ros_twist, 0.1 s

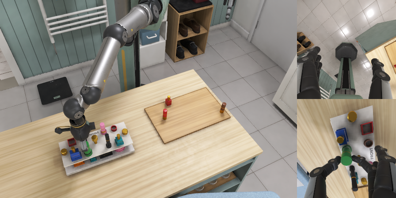R -26 -906 139, 1 0 -100, -45 89 0, 23, tips 0 -21 145, 23 78 145, 0 19 146, -23 79 145. L 484 29 315, 0 0 -100, 0 -100 0, 126, tips 0 76 145, 23 -74 147, 0 -74 147, -23 -74 147. Base. Camera 378 -1441 1122, -16 65 -75, 97 24 0

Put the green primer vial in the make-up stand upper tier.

right_twist: {linear: {x: 0.002, y: 0.012, z: -0.015}, angular: {x: -0.09, y: 0.07, z: 0.00}}
right_gripper: {position: 0.009}
right_thumb: {thumb_x: 0.000, thumb_y: 0.000, thumb_z: 0.000}
right_index: {index_x: 0.000, index_y: 0.000, index_z: 0.000}
right_middle: {middle_x: 0.000, middle_y: 0.000, middle_z: 0.000}
right_ring: {ring_x: 0.000, ring_y: 0.000, ring_z: 0.000}
left_twist: {linear: {x: 0.000, y: 0.000, z: 0.000}, angular: {x: 0.00, y: 0.00, z: 0.00}}
left_gripper: {position: 0.126}
left_thumb: {thumb_x: 0.000, thumb_y: 0.000, thumb_z: 0.000}
left_index: {index_x: 0.000, index_y: 0.000, index_z: 0.000}
left_middle: {middle_x: 0.000, middle_y: 0.000, middle_z: 0.000}
left_ring: {ring_x: 0.000, ring_y: 0.000, ring_z: 0.000}
cmd_vel: {linear: {x: 0.000, y: 0.000}, angular: {z: 0.00}}
